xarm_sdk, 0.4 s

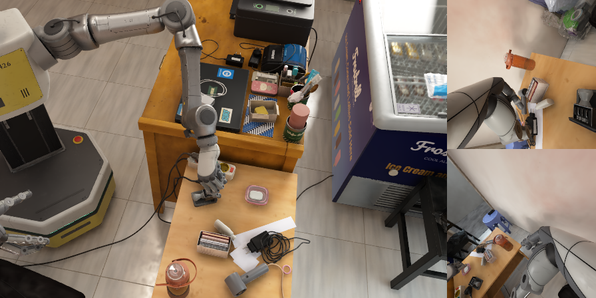R 650 -62 358, -8 81 -58, 91 -17 -38, 104, tips 9 -10 133, 25 112 135, 7 113 135, -11 113 131. L 727 435 152, 47 34 -81, -61 79 -2, 22, tips 14 -24 134, 17 -78 136, 7 -47 80, -11 -44 71. Camera 1209 10 1212, -45 39 -80, 58 81 7
right.set_servo_cartesian([650.5, -62.0, 357.9, -146.7, -46.3, 53.8])
right.set_gripper_position(850)
right.move_thumb(8.8, -9.9, 133.1)
right.move_index(24.9, 112.2, 134.9)
right.move_middle(6.5, 112.7, 135.4)
right.move_ring(-11.4, 113.1, 131.4)
left.set_servo_cartesian([727.3, 435.0, 152.4, -178.8, 35.6, -142.0])
left.set_gripper_position(184)
left.move_thumb(14.2, -23.8, 134.0)
left.move_index(16.6, -77.6, 135.6)
left.move_middle(7.2, -47.4, 79.6)
left.move_ring(-10.8, -43.8, 71.0)

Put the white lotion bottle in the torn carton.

right.set_servo_cartesian([650.5, -61.9, 357.9, -146.7, -46.4, 53.8])
left.set_servo_cartesian([757.2, 402.5, 119.8, -179.3, 37.1, -159.4])
left.set_gripper_position(183)
left.move_thumb(13.8, -23.6, 133.5)
left.move_index(16.5, -78.3, 135.7)
left.move_middle(7.1, -47.4, 79.6)
left.move_ring(-10.8, -43.5, 70.6)
